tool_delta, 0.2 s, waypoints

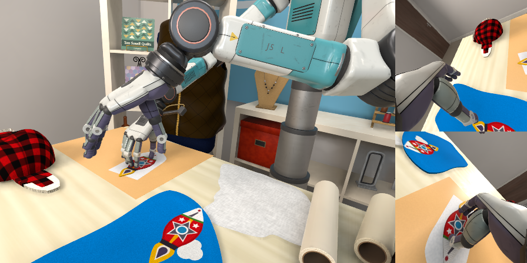R -147 324 658, -2 100 -1, -48 -1 -88, 59, tips 15 10 122, 21 83 123, 4 85 123, -12 83 120, -28 85 106. L -112 166 384, 0 100 0, 99 0 14, 93, tips 15 10 122, 21 -103 119, 4 -105 123, -13 -106 119, -28 -102 98. Camera 1122, 2 32 95, 100 -6 0

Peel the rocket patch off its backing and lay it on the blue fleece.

R498496499501506499518t500491500i500510499m500509500r500511500l500509497 L500500500
